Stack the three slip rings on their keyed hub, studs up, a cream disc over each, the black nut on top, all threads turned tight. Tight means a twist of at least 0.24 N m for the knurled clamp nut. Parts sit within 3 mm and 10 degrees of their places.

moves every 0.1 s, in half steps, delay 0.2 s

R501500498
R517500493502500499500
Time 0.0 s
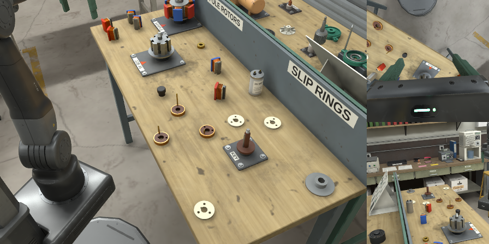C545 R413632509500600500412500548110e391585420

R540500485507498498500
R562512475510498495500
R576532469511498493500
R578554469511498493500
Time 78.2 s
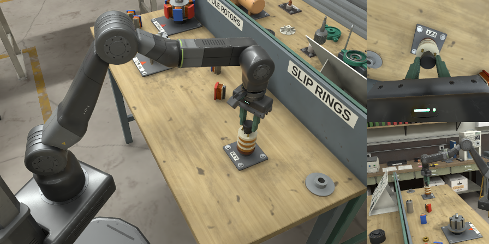C545 R546693435500600500434500575033e457608432

R496498501498610499500
R496498501498610499500
R496498501498610499500
R496498501500610500500
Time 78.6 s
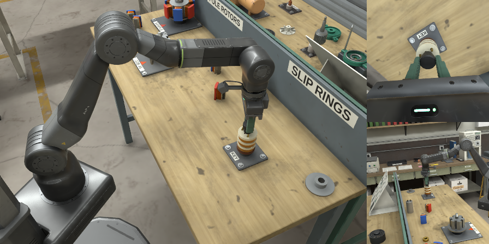C545 R546693435500600500511500599033e457608432

R496498501500610500500
R496498501500608500500
R496498501500608500500
R496498501500610500500
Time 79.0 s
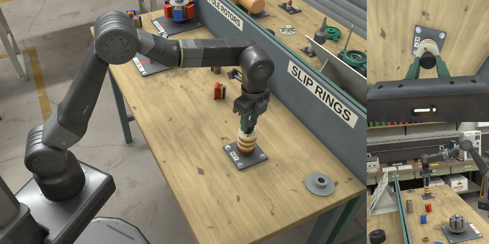C545 R546693435500600500581500558033e457608432

R496498501500610500500
R496498501500610500500
R498498501500610500500
R498498501500608500500
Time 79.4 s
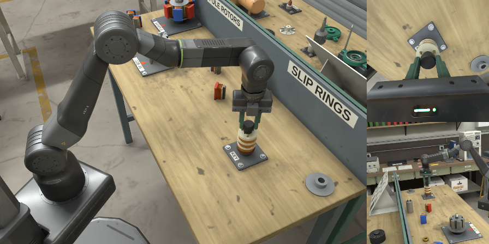C545 R546694435500600500598500480033e457608432

R498498501500594500500
R498498501500574500500
R498498501500542500500
hold
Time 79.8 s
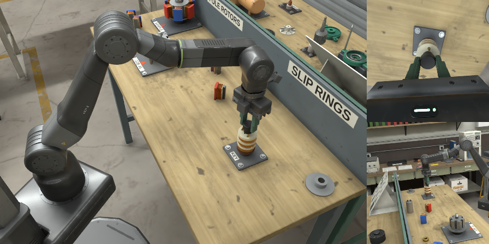C545 R546694435500600500555500417033e457608432

hold
R498498501500500500515
hold
hold
hold
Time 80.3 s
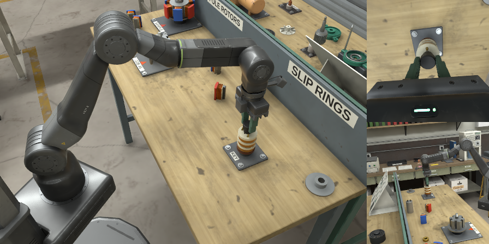C545 R546694435500600500539500408033e457608432

hold
hold
R496498499500494500500
R496498499500470500500
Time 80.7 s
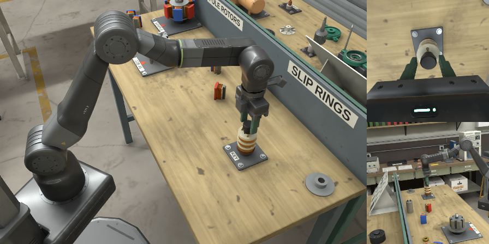C545 R546694435500600500539500408048e457608432

R496498499500442500500
R498498499500416500500
R498498499500400500500
R498498499500394500500
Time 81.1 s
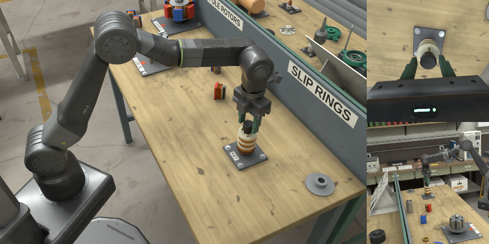C545 R546694435500600500566500425048e457608432

R496498499500392500500
R496498499500390500500
R498498499500390500500
R498498499500392500500
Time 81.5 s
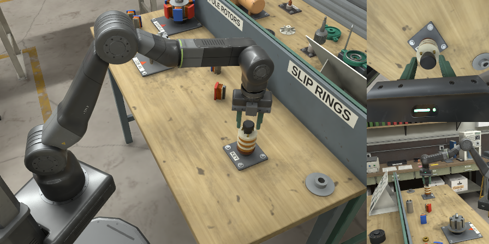C545 R546694435500600500600500496048e457608432

R498498499500392500500
R496498499500392500500
R496498499500392500500
R496498499500392500500
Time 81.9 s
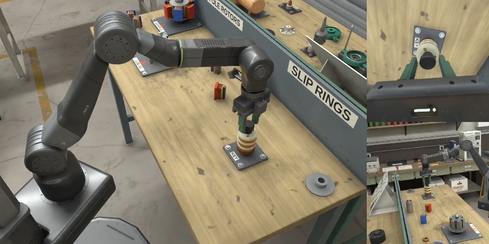C545 R546694435500600500570500571048e457608432

R498498499499392502500
R498498499499392502500
R498498501500392500500
R498498499500392500500
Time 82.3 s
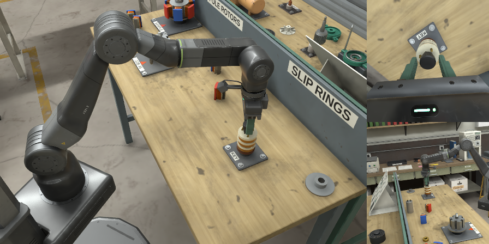C545 R546694435500600500495500600048e457608432

R496498499500392500500
R496498499500392500500
R498498499500392500500
R498498499500392500500
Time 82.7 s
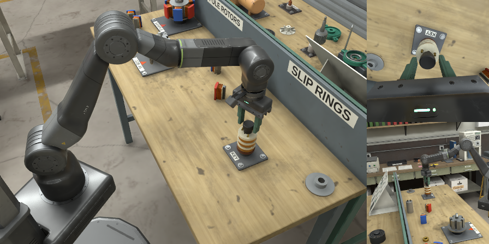C545 R546694435500600500423500564048e457608432

R498498499500392500500
R496498499500390500500
R496498499500390500500
R498498499500392500500
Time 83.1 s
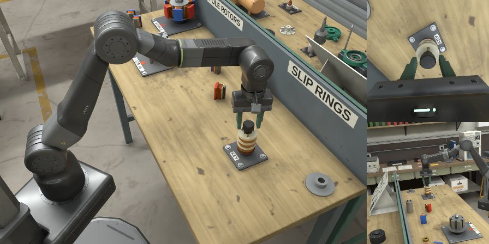C545 R546694435500600500401500486048e457608432

R498498499500392500500
R498498501500392500500
R496498501500394500500
R496498499500408500500
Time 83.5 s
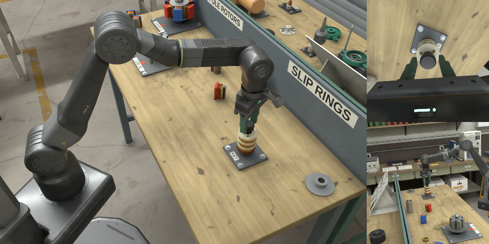C545 R546694435500600500444500417048e457608432

R498498499500428500500
R498498499500458500500
hold
hold
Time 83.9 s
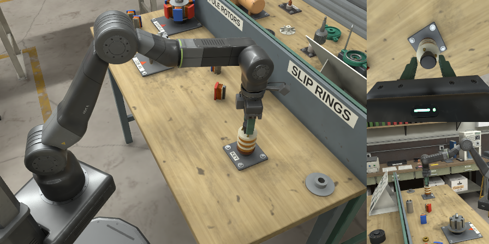C545 R546694435500600500503500400048e457608432

R498498499500502500480
hold
hold
R496498499
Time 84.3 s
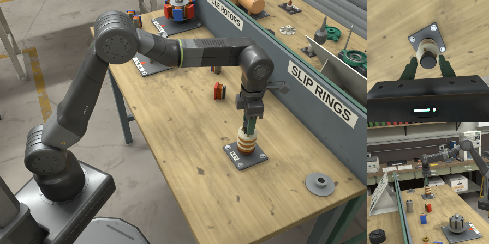C545 R546694435500600499505499400048e457608432

hold
hold
R496498501502500501494
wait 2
R496498501500530500500
R496498501500562500500
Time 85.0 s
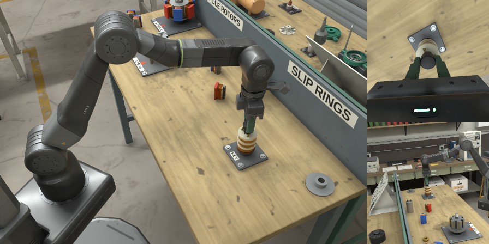C545 R546694435500600499505499400033e457608432

R496498501500586500500
R496498501501602498500
R496498501501608498500
R496498501500608500500
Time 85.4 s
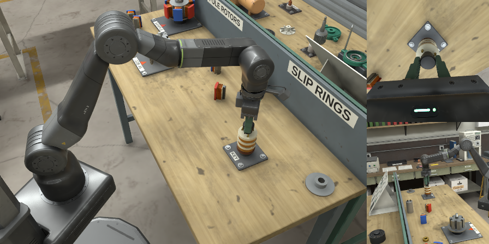C545 R546694435500600499465499406033e457608432

R496498501500610500500
R496498501500610500500
R498498501501610498500
R498498501501610498500
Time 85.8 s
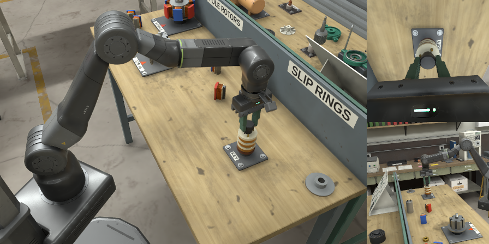C545 R546694435500600499408500462033e457608432

R498498501501610498500
R498498501501610498500
R496498501501610498500
R496498501501610498500
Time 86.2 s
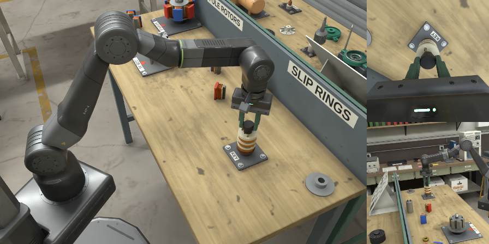C545 R546694435500600500409500542033e457608432

R496498501500610500500
R496498501498610499500
R496498501498610499500
R496498501500610500500
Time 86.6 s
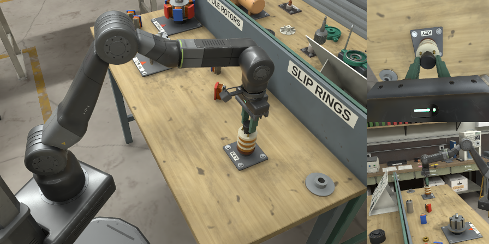C545 R546694435500600500470500595033e457608432

R496498501500610500500
R496498501500610500500
R496498501500610500500
R496498501500610500500
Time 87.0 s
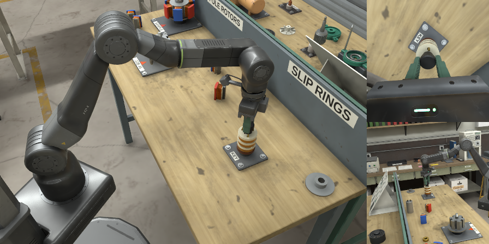C545 R546694435500600500551500586033e457608432

R496498501500610500500
R496498501500608500500
R496498501500608500500
R496498501500610500500
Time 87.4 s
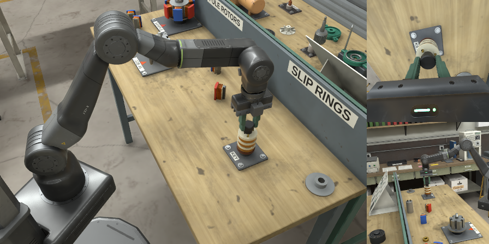C545 R546694435500600500598500521033e457608432

R496498501500610500500
R496498501500608500500
R496498501500594500500
R496498501500574500500
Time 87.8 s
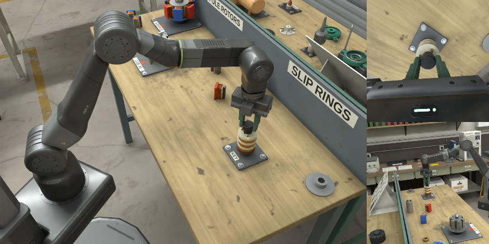C545 R546694435500600500582500442033e457608432

R496498501500544500500
hold
hold
hold
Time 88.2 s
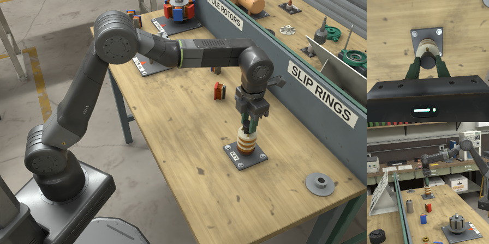C545 R546694435500600500540500408033e457608432

R496498501500500500515
hold
hold
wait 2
R498498499
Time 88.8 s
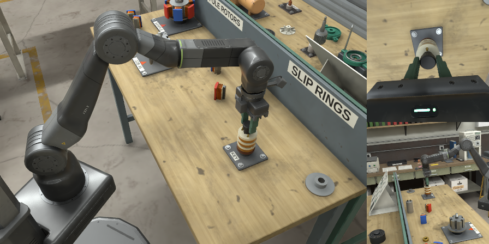C545 R546694435500600500539500408047e457608432

R498498499500484500500
R498498499500456500500
R498498499500428500500
R498498499500406500500
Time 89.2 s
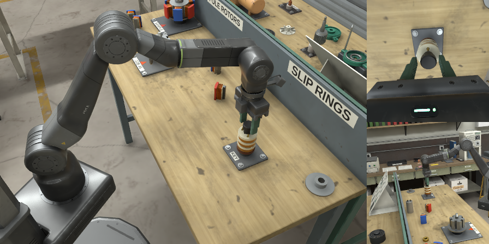C545 R546694435500600500548500412048e457608432

R496498499500396500500
R496498499500392500500
R498498499500392500500
R498498499500392500500
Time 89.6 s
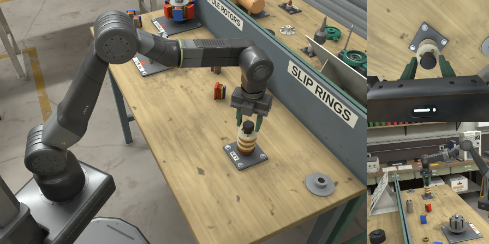C545 R546694435500600500594500465048e457608432

R496498499500392500500
R496498499500392500500
R498498499500392500500
R498498499499390502500
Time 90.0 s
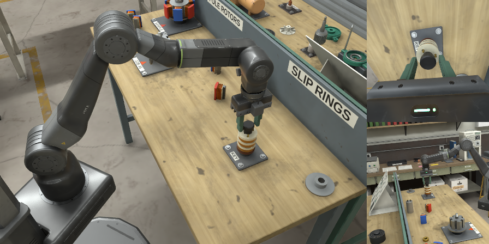C545 R546694435500600500589500546048e456608432

R498498499499390502500
R498498499500392500500
R496498499500392500500
R496498499500392500500
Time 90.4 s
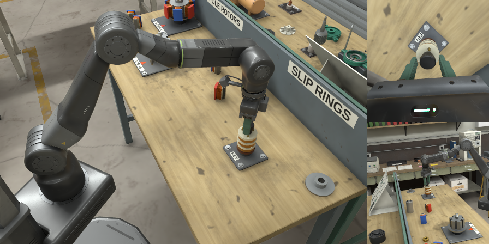C545 R546694435500600500525500597048e457609432

R498498501500392500500
R498498499500392500500
R498498499500392500500
R496498499500392500500
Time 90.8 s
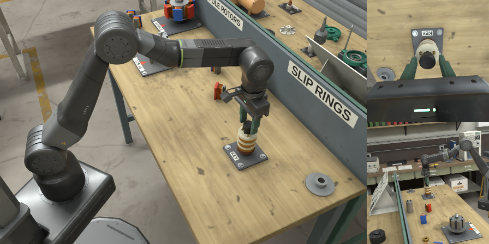C545 R546694435500600500446500584048e457608432

R496498499500392500500
R498498499500392500500
R498498499500392500500
R498500499500392500500
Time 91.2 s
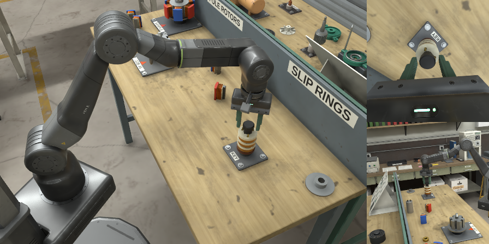C545 R546694435500600500401500517048e457608432

R496498499500390500500
R496498499500390500500
R498498499500392500500
R498498501500392500500
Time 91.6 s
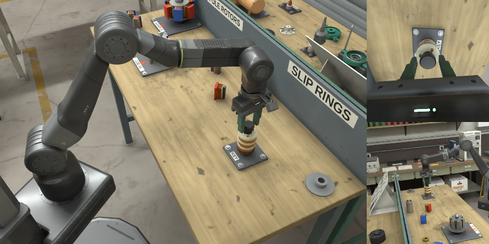C545 R546694435500600500421500438048e457608432

R496498501500400500500
R496498499500416500500
R498498499500442500500
R498498499500474500500
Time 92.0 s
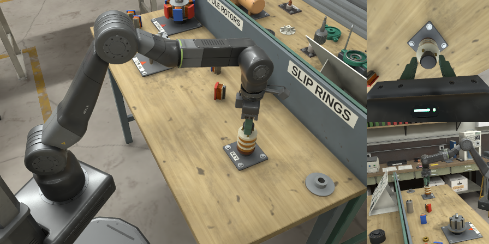C545 R545694435500600500487500401048e457608432

hold
hold
R498498499500502500480
hold
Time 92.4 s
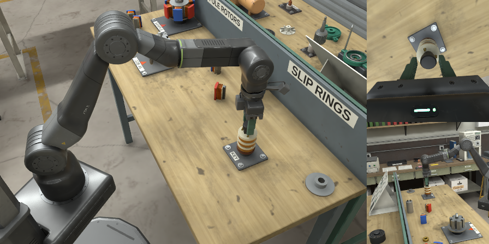C545 R546694435500600500506500400048e457608432

hold
R496498499
hold
hold
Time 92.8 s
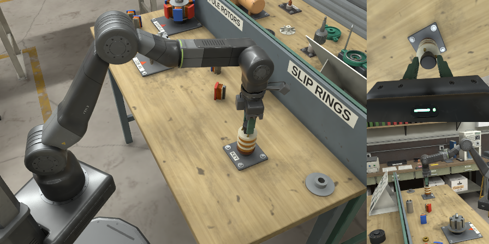C545 R546694435500600499505499400034e457608432

hold
R496498501502500501494
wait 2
R496498501500530500500
R496498501500562500500
R496498501500586500500
